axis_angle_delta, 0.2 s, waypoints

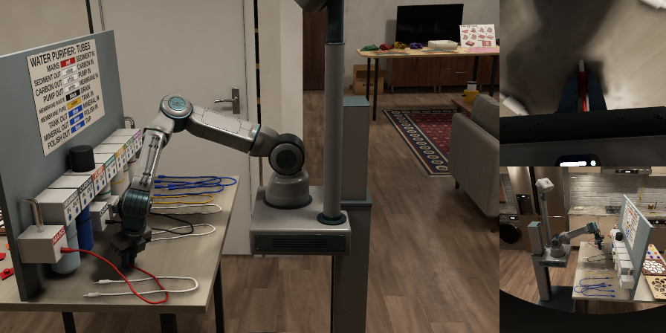R 526 284 15, 29 -20 -94, -57 -82 0, 13. Base. Camera 22 1564 768, 10 -94 -33, -100 -9 -4

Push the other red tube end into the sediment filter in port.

position: -0.2 0.2 1.2; gripper: 0.0
base: 0.0 0.0 0.0
